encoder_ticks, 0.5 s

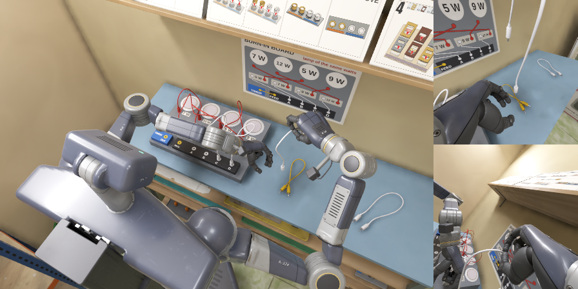R joints 74 77 -48 87 130 -75 -43, 474 -273 375, 33 56 -76, 38 66 65, 0, tips 19 38 107, 21 51 108, 6 45 63, -10 43 56, -22 42 51. L joints 5 83 -90 90 55 -51 83, 441 -199 137, -19 -46 -87, -92 38 0, 24, tips 15 -27 124, 24 -67 125, 6 -66 125, -10 -40 66, -21 -39 59. Torso joints 525. Base. Camera -112 -419 1202, 44 33 -83, 47 -88 -9
2891,2928,1497,3038,3529,1191,1558,0,19,38,107,21,51,108,6,45,63,-10,43,56,-22,42,51,2100,2990,1024,3077,2675,1464,2998,24,15,-27,124,24,-67,125,6,-66,125,-10,-40,66,-21,-39,59,525,0,0,2048

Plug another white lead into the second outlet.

2927,2917,1496,3079,3543,1188,1569,0,19,47,103,21,45,104,7,45,63,-10,43,56,-22,42,51,2099,2984,1022,3065,2671,1472,2992,24,15,-27,124,24,-67,125,6,-66,125,-10,-41,66,-21,-39,59,527,0,0,2048
